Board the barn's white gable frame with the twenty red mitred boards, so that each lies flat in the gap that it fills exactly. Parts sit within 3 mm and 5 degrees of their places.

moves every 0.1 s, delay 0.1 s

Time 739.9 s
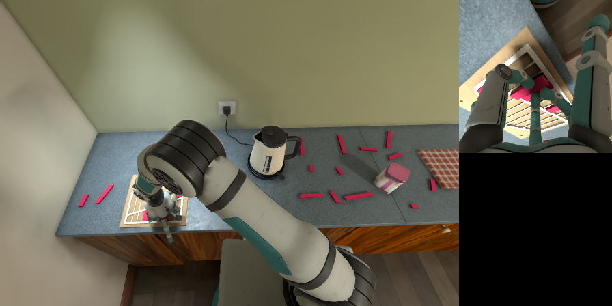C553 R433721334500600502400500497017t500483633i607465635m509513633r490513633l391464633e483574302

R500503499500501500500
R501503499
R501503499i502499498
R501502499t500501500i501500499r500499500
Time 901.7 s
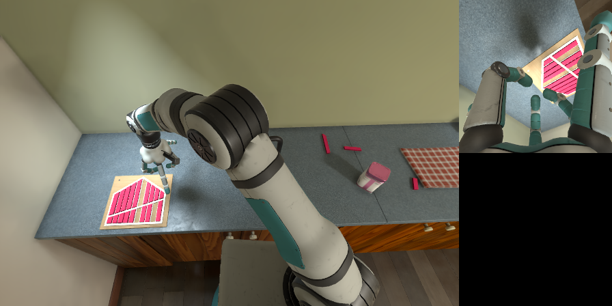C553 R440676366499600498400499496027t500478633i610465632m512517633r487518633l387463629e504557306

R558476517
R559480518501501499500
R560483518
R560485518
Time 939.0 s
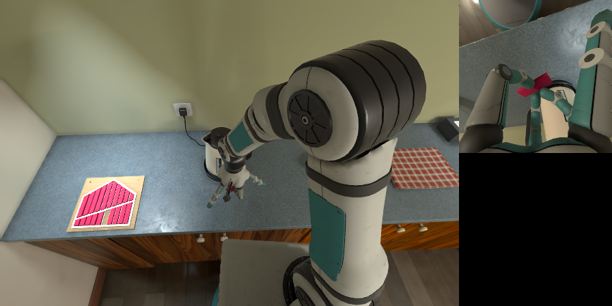C553 R496687346503600501453500588017t500483633i610464632m509513633r491513632l395466636e524541296

R436505492500479501500
R437507492500479501500
R437511492500480501500
R438515492500481501500
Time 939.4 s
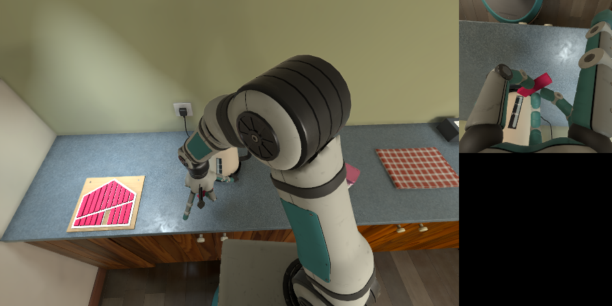C553 R468690342503600502428501569017t500483633i610464632m509513633r491513632l395466636e509548297

R440519493500482501500
R444526493500483501500
R448533494500484501500
R459540495500487501500
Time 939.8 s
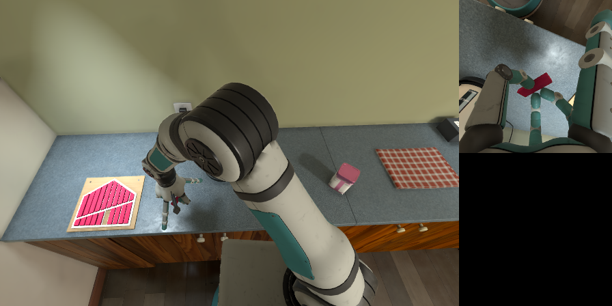C553 R443700339502600502412501547017t500483633i610464632m509513633r491513632l395466636e493561300

R471545497500490501500
R485537498500494501500
R495525500
R500512500
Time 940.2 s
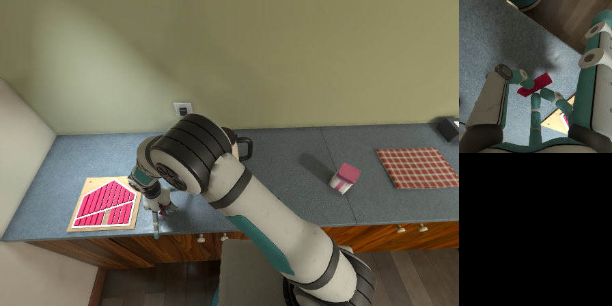C553 R432716338502600502406501535017t500483633i610464632m509513633r491513632l395466636e484574302

hold
hold
hold
B500503500
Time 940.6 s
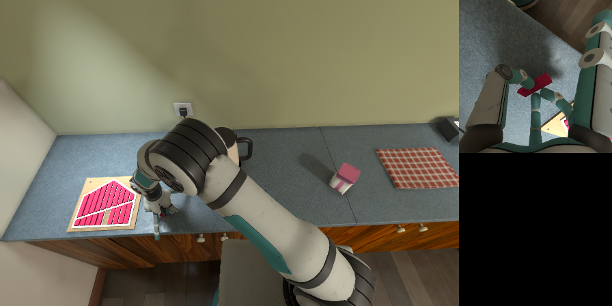C553 R432719338501600502407500535017t500483633i610464632m509513633r491513632l395466636e483574303

B499511500
R500499500 B498523500
B497532499
R498500499500500500500 B496534499
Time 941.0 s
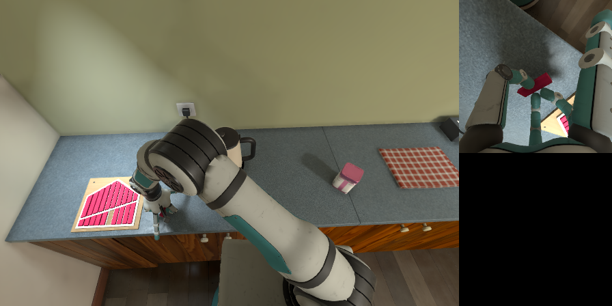C553 R431719338501600502407500536017t500483633i610464632m509513633r491513632l395466636e482575303

B497529500
B498519500
hold
hold
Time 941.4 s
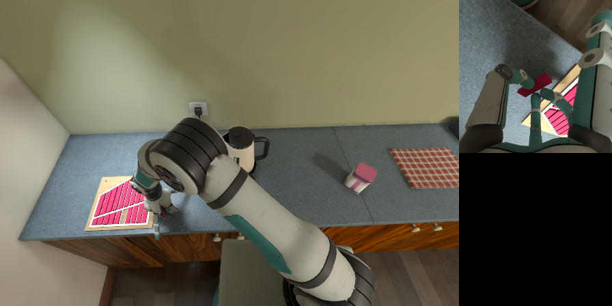C553 R433719338501600502407500536017t500483633i610464632m509513633r491513632l395466636e486574303

hold
hold
hold
hold
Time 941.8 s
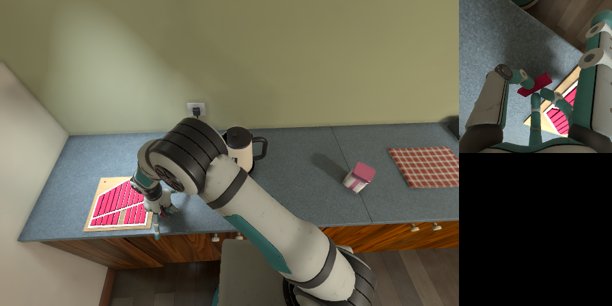C553 R432719338501600502407500536017t500483633i610464632m509513633r491513632l395466636e483575303

hold
hold
R495494498
R485491497500498500500
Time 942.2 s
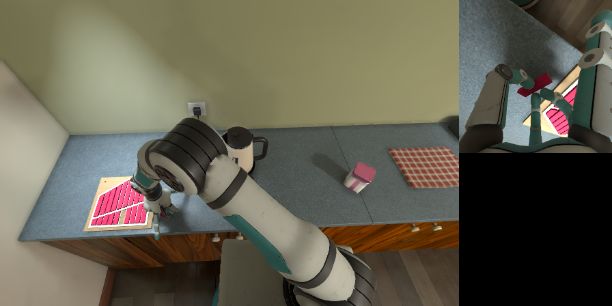C553 R431718338501600502407500536017t500483633i610464632m509513633r491513632l395466636e483574302

R467491494500493500500
R452494491500487500500
R442497491500483500500
R439499491500480500500
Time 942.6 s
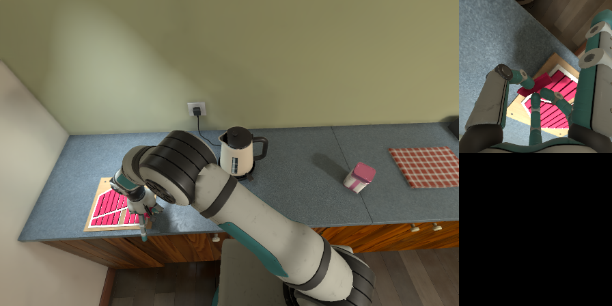C553 R412716335501600502402501519017t500483633i610464632m509513633r491513632l395466636e477582299

R441503490500481501500
R448507491500485501500
R465511494500491501500
R481511497500496501500
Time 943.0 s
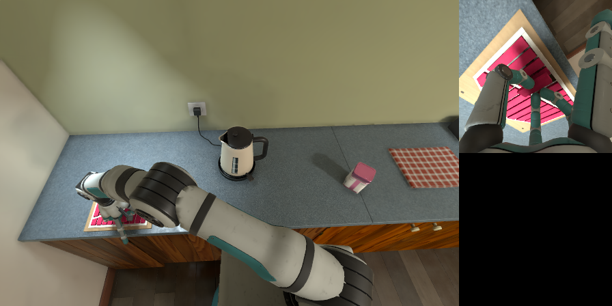C553 R390719332501600502400501497017t500483633i610464632m509513633r491513632l395466636e469600296

R494506499
R500501499
R501499499501500501500
hold
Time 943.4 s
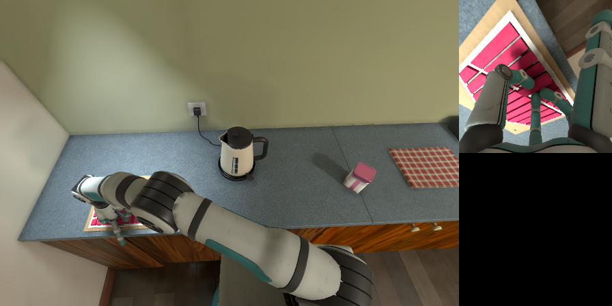C553 R388721332500600502400500496017t500483633i610464632m509513633r491513632l395466636e468603296

hold
R500501500
R499502500
R500504499
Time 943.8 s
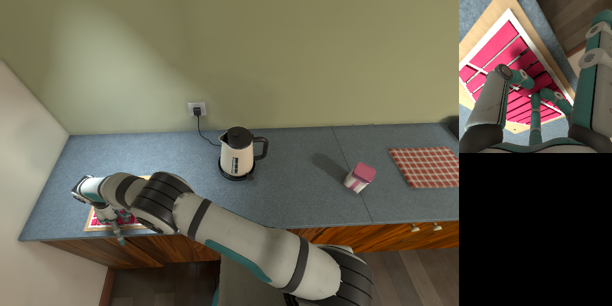C553 R388722332500600502400500496017t500483633i610464632m509513633r491513632l395466636e467604296

R501503499l496499497
R502503499m501500500l499500499
R501502499t500499500m500501500r500501500l500500501
R501501499m501501500r499501500
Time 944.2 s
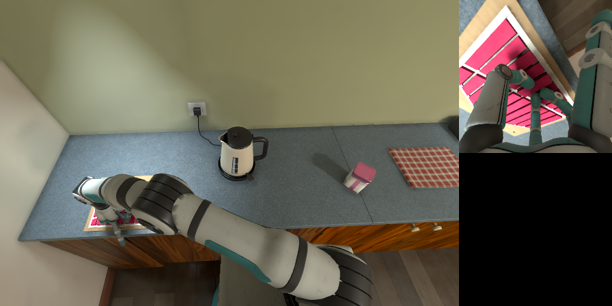C553 R387723332500600502400500496017t500483633i610464632m509514633r491513632l394466635e467606296

Rt500498500
Rt500496500i501500499m502503500r497503500l498499498
Rt500496500m503503500r497503500l498499498
Rr498503500l496499497
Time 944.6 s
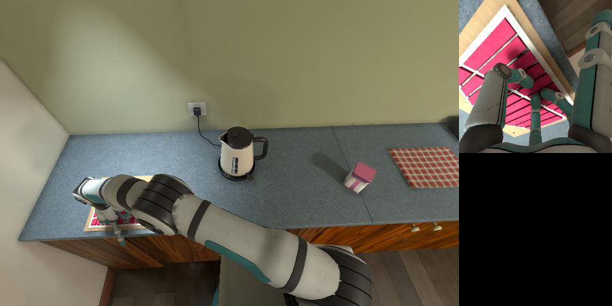C553 R387724332500600502400500496023t500479633i609464632m511516633r489516632l395466636e467606296

R501497499
R502490500l497499497
R504480502t500498500i503499497m501502500r499502500l496499497
R508466508t500495500i504499497m503505500r497504500l496498496
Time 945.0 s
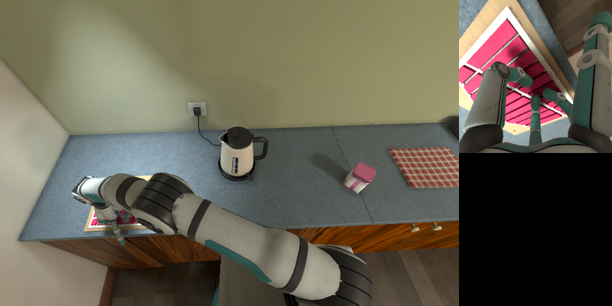C553 R388720332500600502400500496027t500478633i609464633m513517633r488518632l394466635e468602296

R514456515t500492500m505507500r495507500l494498494
R524455527t500490502m506509502r493509502l496499497
R532462537t500491503m506508504r494508504l494498494
R537471544i501500499l496499496
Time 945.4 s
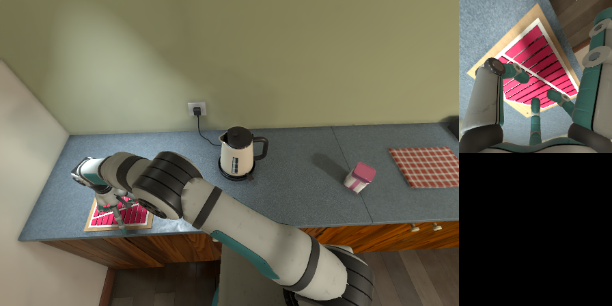C553 R397702343500600503400500495048t500468635i612464630m519526634r481526634l390464632e475587300

R539480546l497499497
R540487548
R540492547
R538496544
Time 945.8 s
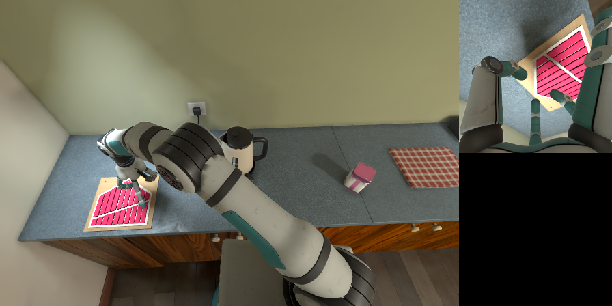C553 R413696364500600502400500496054t500465636i612464630m521529636r480528636l387463629e484581309

R532500536
R521505523
R510508510
R504505502
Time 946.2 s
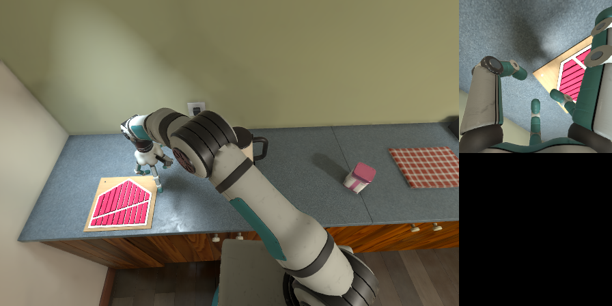C553 R423698375500600502400500495054t500465636i612464630m521529636r480528636l387463629e488582315

hold
hold
hold
hold
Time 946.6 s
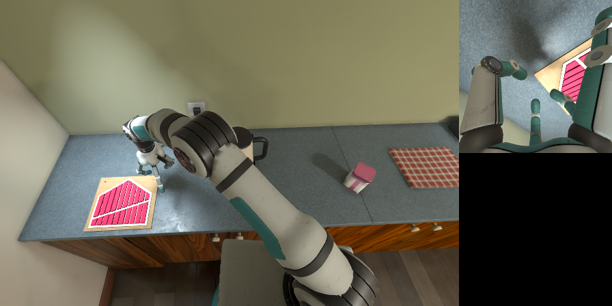C553 R423699375500600502400500496054t500465636i612464630m521529636r480528636l387463629e488582315

hold
hold
R501499498
hold
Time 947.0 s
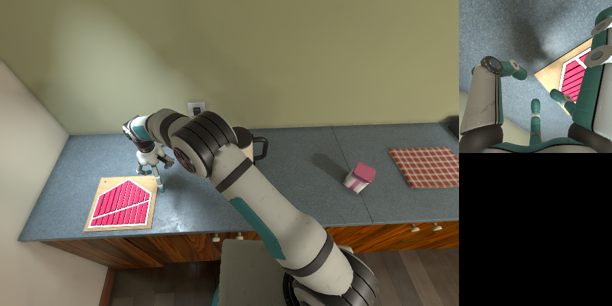C553 R423699375500600502400500496054t500465636i612464630m521529636r480528636l387463629e488582315

hold
hold
hold
hold
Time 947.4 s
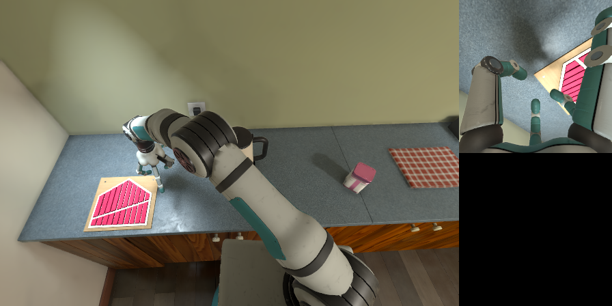C553 R423699375500600502400500496054t500465636i612464630m521529636r480528636l387463629e488582315

done
